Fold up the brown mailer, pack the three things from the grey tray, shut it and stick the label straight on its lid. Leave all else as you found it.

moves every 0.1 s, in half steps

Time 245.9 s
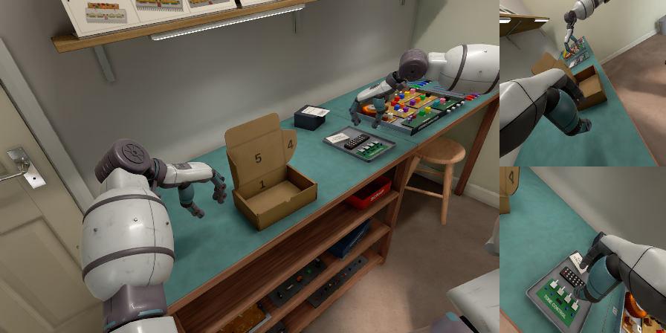C534 R601628502500600500423499564046t521525653i530591655m506592655e723580433 L458619388512599511427517434042t521473653i529410655m506411654e465607270

R572510573498536498500
R560506563500530500500
R544506546500524500500
R525504524
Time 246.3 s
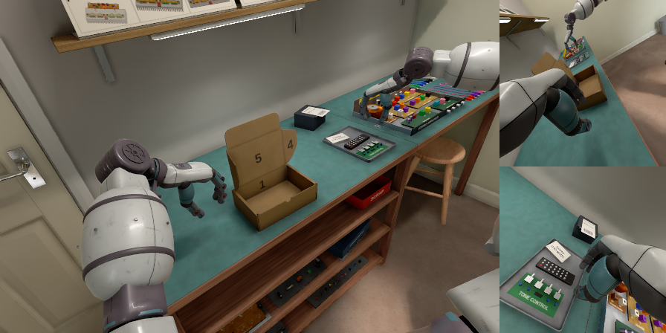C534 R612629514499600499438500579046t521525653i530591655m506592655e727577432 L458619388512599511427517434042t521473653i529410655m506411654e465607270

hold
hold
hold
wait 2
L500500502
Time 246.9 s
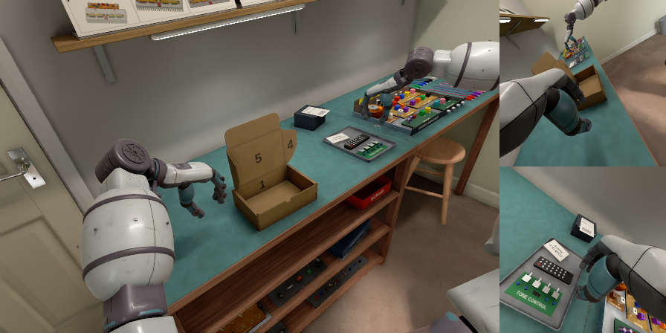C534 R613629514500600499438500579046t521525653i530591655m506592655e727577432 L458619388512599511427517434042t521473653i529410655m506411654e465607270

R500498500
hold
hold
hold
R485514497500502500500
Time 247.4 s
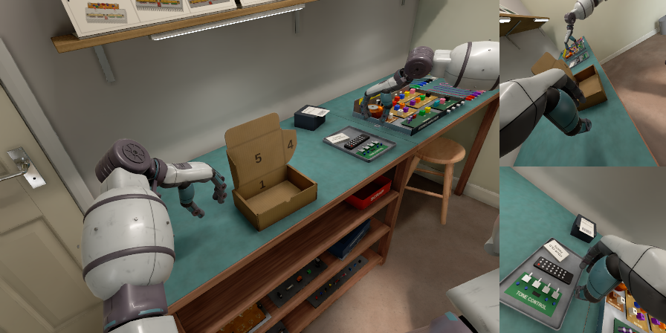C534 R613629514500600500438500579046t521525653i530591655m506592655e727577432 L458619389512599511427517434042t521473653i529410655m506411654e465607271

R467528497
R448544494
R440552496
R448566496
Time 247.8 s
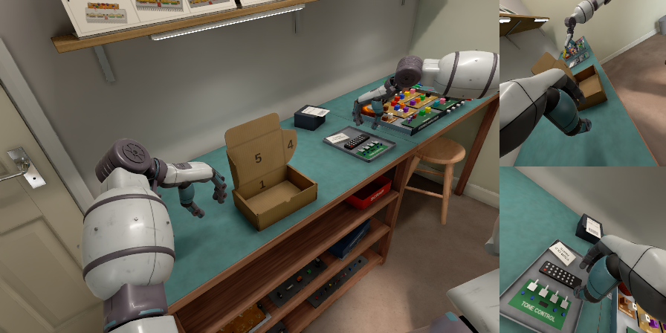C534 R603637513500600499439501579046t521525653i530591655m506592655e720584435 L458619389512599511427517434042t521473653i529410655m506411654e465607270

R467570497
R485558497e488520500
R498540498
R500524500
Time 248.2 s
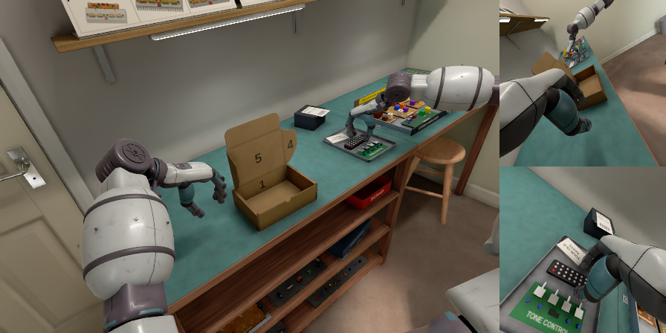C534 R599649512500600499439501579046t521525653i530591655m506592655e716589435 L458619389512599511427517434042t521473653i529410655m506411654e465607271

R500518500
R500510500 L500500500
hold
Ri500501500
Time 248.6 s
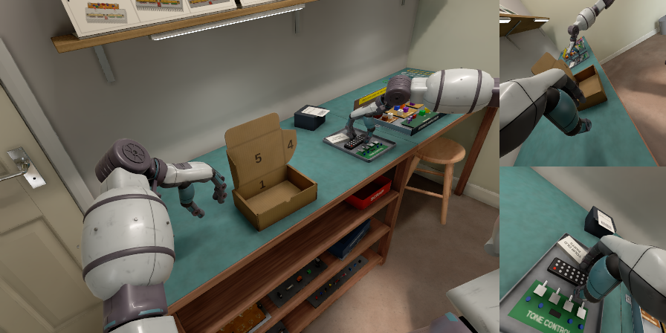C534 R599651512500600500439500579046t521525653i530591655m506592655e716589435 L458619388512599511427517434042t521473653i529410655m506411654e465607271

Rt501499500
R500504500t501504500i500498500m500498500
Rt500506500i500495500m500495500
R500502500
Rt500505500i500495500m500495500
Rt500505500i500495500m500495500
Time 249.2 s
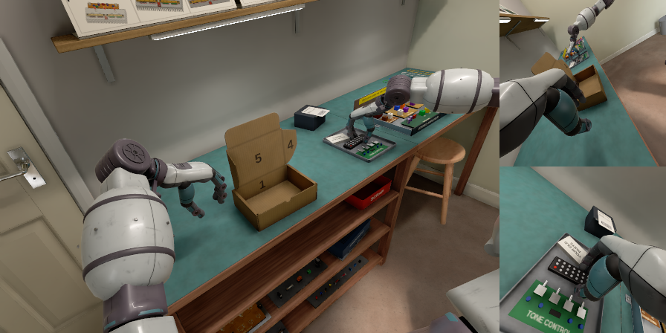C534 R599651512500600500439500579037t521529653i530587655m506587655e716589435 L458619388512599511427517434042t521473653i529410655m506411654e465607271

R500502500t500500499i500495500m500499500
Rt500504499i500498499m500499499
Rt501511498i500495499m500497499
Rt502518496i500491497m500495498
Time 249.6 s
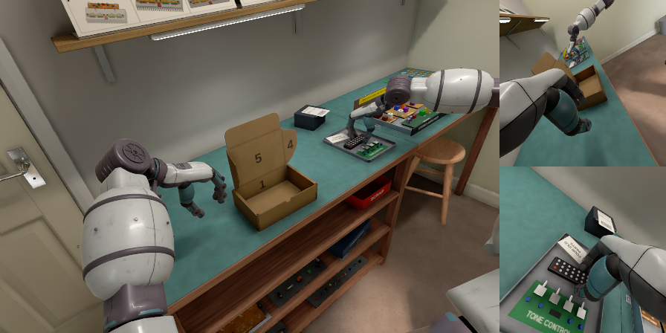C534 R599651512500600500439500579035t521529653i530585654m506586654e716589435 L458619389512599511427517434042t521473653i529410655m506411654e465607271

Rt502519495i500489497m500494498
Rt501518496i500488497m501493498
R500500500
R500496500t501517496
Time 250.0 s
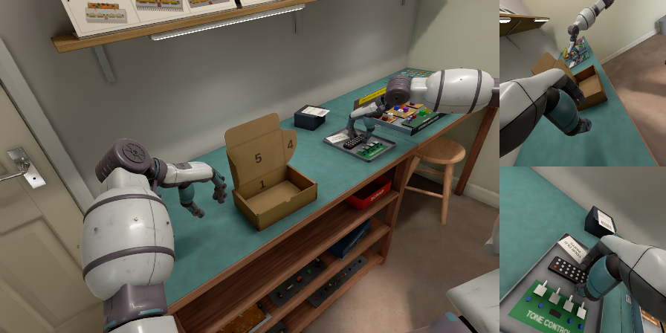C534 R599651512500600500439500579033t521531653i530585654m506586654e716589435 L458619389512599511427517434042t521473653i529410655m506411654e465607271

R500490500
R500482500
R500472500500498500500
R500442500500488500500
